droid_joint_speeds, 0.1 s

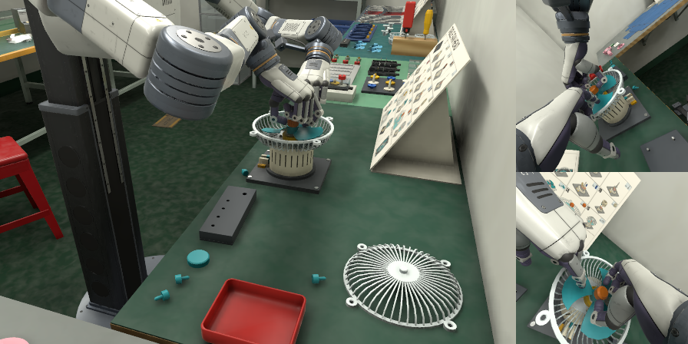R joints 68 22 -94 122 30 -98 98, 434 -3 111, 1 0 -100, 100 -1 1, 18, tips 17 24 107, 17 70 108, 6 44 74, -10 41 66, -22 40 59. L joints 29 47 -44 111 94 -59 -52, 428 94 98, 2 -29 -96, -3 96 -29, 64, tips 15 6 125, 15 -103 124, 6 -43 74, -10 -41 66, -21 -39 60. Torso joints 728. Base. Camera 628 -820 459, -28 83 -48, 95 32 0

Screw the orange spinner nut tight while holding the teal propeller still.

[0.24, 0.59, -0.15, 0.06, 0.29, 1.64, -1.68, 0.81, 0.000, 0.000, 0.000, 0.000, 0.000, 0.000, 0.000, 0.000, 0.000, 0.000, 0.000, 0.000, 0.000, 0.000, 0.000, 0.01, 0.00, 0.00, 0.00, 0.00, 0.00, 0.00, 0.49, 0.000, 0.000, 0.000, 0.005, 0.016, 0.002, 0.000, 0.000, 0.000, 0.000, 0.000, 0.000, 0.000, 0.000, 0.000, -0.002, 0.000, 0.000, 0.00]
